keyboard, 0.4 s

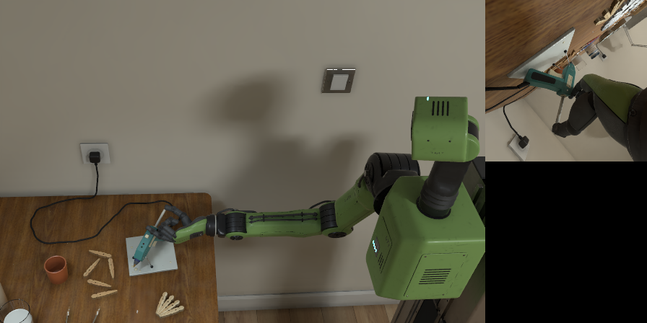R -167 1281 1098, -83 -18 53, -56 25 -79, 43, tips 20 12 124, 11 95 125, 6 43 74, -10 40 66. Camera 1400, 4 69 72, 100 -6 0

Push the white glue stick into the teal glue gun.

> d1 f2 x2 thumb 0 6 0
